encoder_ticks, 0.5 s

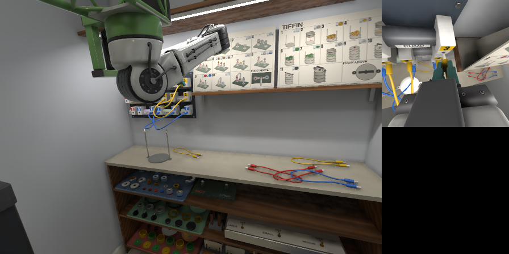R joints 31 112 -88 120 71 -100 80, 878 110 460, 60 -32 -73, -1 -92 40, 13. Torso joints 462. Base. Camera -94 -295 476, 90 34 -26, 34 -94 -7
2405,3319,1049,3413,2858,905,2956,13,462,0,0,2048

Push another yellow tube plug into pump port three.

2392,3309,1037,3363,2839,921,2920,0,462,0,0,2048
